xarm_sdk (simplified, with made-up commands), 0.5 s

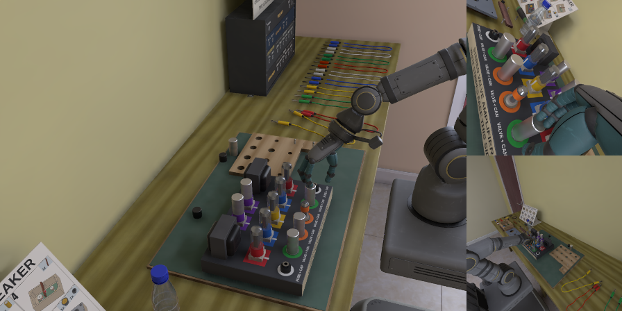R 342 115 120, 1 1 -100, 82 57 2, 33, tips 13 16 105, 18 61 106, 4 62 106. Base. Camera 194 988 781, 32 -77 -55, -94 -35 -5
arm.set_servo_cartesian([341.6, 114.9, 119.6, 179.0, -0.3, 124.7])
arm.set_gripper_position(343)
arm.move_thumb(12.9, 16.4, 104.6)
arm.move_index(17.8, 61.3, 105.9)
arm.move_middle(3.5, 61.8, 105.7)
base.move(0.0, 0.0, 0.0)

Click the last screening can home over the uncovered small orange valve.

arm.set_servo_cartesian([424.4, 58.6, 170.8, 180.0, 0.0, 124.7])
arm.set_gripper_position(356)
arm.move_thumb(13.2, 16.1, 104.6)
arm.move_index(18.1, 62.5, 105.3)
arm.move_middle(3.5, 62.4, 105.8)
